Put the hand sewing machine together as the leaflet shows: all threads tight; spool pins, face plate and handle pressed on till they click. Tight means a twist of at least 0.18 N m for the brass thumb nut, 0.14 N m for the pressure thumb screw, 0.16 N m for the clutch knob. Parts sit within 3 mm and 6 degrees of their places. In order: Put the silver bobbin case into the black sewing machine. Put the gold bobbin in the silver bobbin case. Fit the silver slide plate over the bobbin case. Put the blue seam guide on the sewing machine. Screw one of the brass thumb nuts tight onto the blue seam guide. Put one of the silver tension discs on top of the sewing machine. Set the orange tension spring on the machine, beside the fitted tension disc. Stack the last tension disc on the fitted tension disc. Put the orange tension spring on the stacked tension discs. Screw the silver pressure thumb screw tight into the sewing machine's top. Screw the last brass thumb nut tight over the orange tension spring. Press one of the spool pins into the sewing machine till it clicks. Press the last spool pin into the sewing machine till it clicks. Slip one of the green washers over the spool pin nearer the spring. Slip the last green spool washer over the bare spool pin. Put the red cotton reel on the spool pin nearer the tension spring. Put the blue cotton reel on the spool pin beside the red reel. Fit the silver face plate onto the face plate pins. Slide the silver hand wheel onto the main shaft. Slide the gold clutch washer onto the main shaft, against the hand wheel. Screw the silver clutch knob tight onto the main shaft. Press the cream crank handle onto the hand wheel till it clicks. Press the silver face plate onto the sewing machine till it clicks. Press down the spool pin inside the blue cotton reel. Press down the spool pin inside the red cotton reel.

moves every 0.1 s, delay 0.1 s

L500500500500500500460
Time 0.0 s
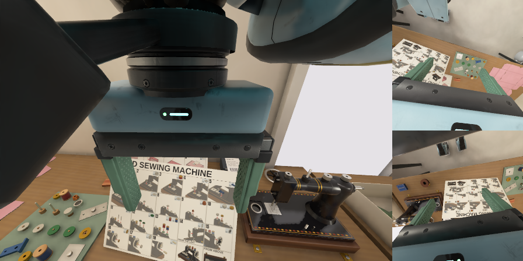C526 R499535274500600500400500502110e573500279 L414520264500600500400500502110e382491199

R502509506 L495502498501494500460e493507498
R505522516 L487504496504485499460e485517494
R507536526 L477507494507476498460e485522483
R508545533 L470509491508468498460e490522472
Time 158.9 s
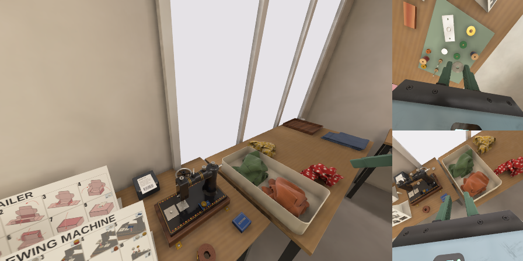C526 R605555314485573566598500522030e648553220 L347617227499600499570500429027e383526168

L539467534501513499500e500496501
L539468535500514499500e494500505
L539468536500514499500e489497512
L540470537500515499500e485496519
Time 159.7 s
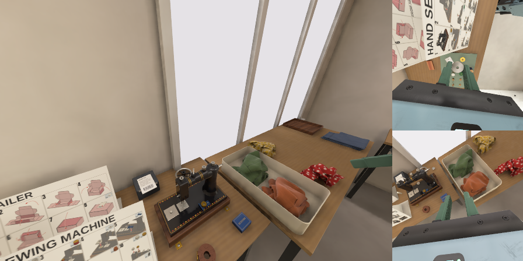C526 R605555314485573566597500522030e647553220 L382589258499600499533500406027e371524185

L541480541500518499500
L537484537501515498500
L532488533501513498500
L529491529500512499500e479542567
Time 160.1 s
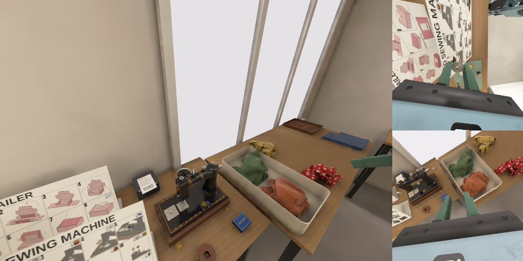C526 R605555314485573566598500522030e648553220 L397582273499600500511500401027e361528204

L524494525500510500500
L520496521500508500500
L519496518500507499500e504549559
L519497518500507500500e509528550
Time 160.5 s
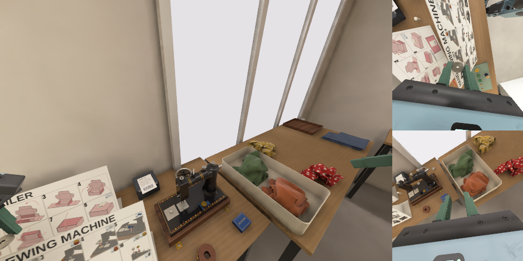C526 R605555314485573566597500522030e648553219 L409578285500600500494500400027e356554240

L521497520500509500500e511509543
L526498525500511500500e514500544
L530497529500512500500e517497546
L535499533500513500500e523496549
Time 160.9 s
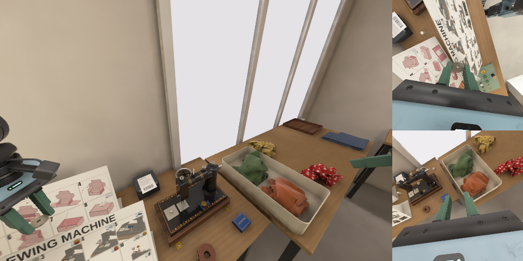C526 R605555314485573566597500522030e648553220 L418577293500600500482500402027e360557255

L541500537500514499500e527491549
L545501540501515499500e530482546
L547504541501516500500e532476541
L547505540501515499500e534472536
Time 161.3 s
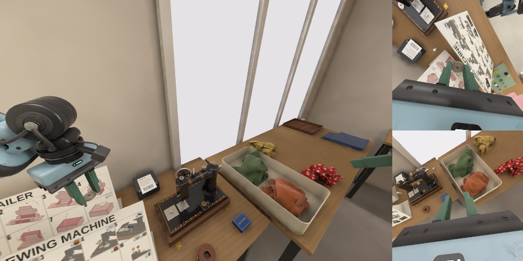C526 R605555314485573566598500522030e648553220 L435577309500600499461499408027e372552276

L547507539501514499500e537475532
L547510539501514499500e542488533
L548509539501514499500e546497532
L548513538500513499500e548504531
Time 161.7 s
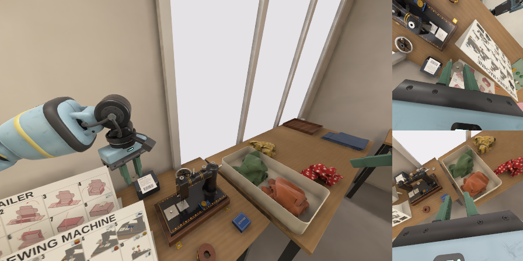C526 R605555314485573566598500522030e648553220 L459581329499600500440499420027e395543296

L549513537501512499500e550504527
L548516536501512499500
L548516535501512499500
L547521533500511499500
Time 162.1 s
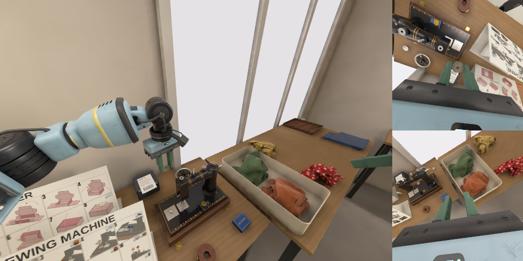C526 R605555314485573566598500522030e648553220 L480586344499600500426499433027e418544306

L545524531500510499500
L536525524501508499500
L522522515501506499500
L510517507
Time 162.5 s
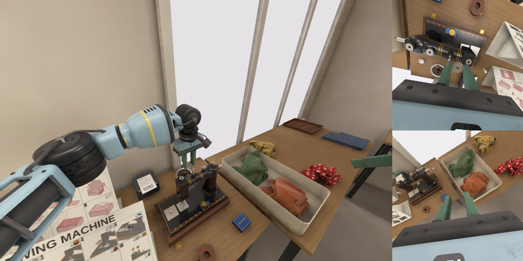C526 R605555314485573566598500522030e647553219 L498596356498600500417499444027e438548308

L503510503500501499500
hold
hold
hold
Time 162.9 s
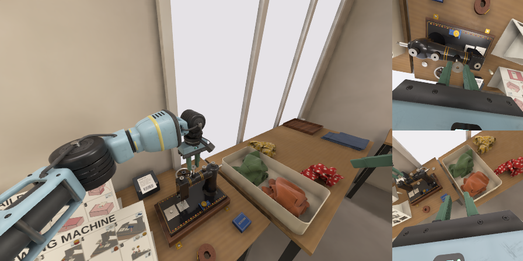C526 R605555314485573566597500522030e648553220 L499599357499600500416500446027e439550309

hold
L500501500
L501503501
L501504501
L500505500
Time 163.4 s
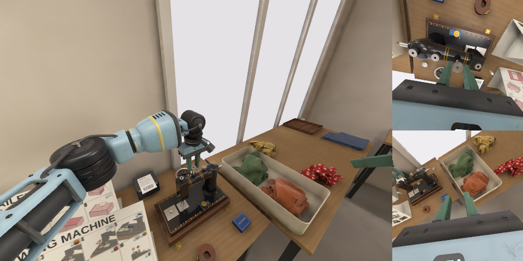C526 R605555314485573566597500522030e648553220 L500600357499600500416500446027e440550309

L500510500
L500514500
L500514500
L500512500
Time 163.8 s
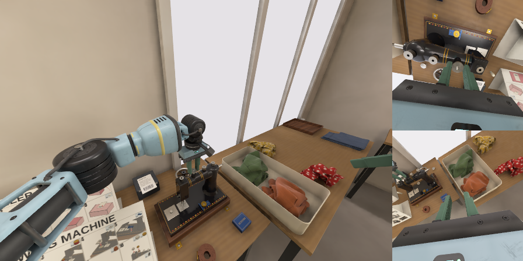C526 R605555314485573566597500522030e648553220 L500605357499600500416500446027e440553309

L500507500
hold
L500500500
hold
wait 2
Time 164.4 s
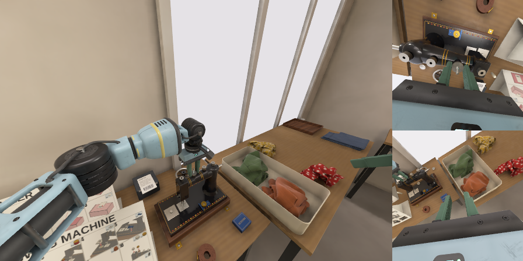C526 R605555314485573566597500522030e648553220 L500607357499600500416500446027e439554309

L500500500500500500510
L500499500500500500506
hold
L500500500
